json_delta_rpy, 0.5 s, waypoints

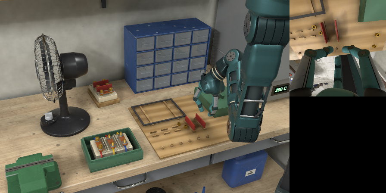R 279 -187 115, 1 1 -100, -95 -32 -1, 28, tips 0 -23 152, 20 11 152, -19 11 153. Base. Camera -111 836 833, 48 -70 -53, -82 -57 2

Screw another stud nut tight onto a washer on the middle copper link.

{"arm": {"position": {"x": -78.7, "y": -129.7, "z": -19.5}, "rotation": {"roll": -0.7, "pitch": 0.6, "yaw": -20.0}, "thumb": {"thumb_x": 0.0, "thumb_y": 0.7, "thumb_z": 0.1}, "index": {"index_x": 0.1, "index_y": -0.4, "index_z": 0.0}, "middle": {"middle_x": 0.0, "middle_y": 0.6, "middle_z": 0.1}}, "base": {"forward": 0.2, "left": 0.0, "turn_left": 0.0}}
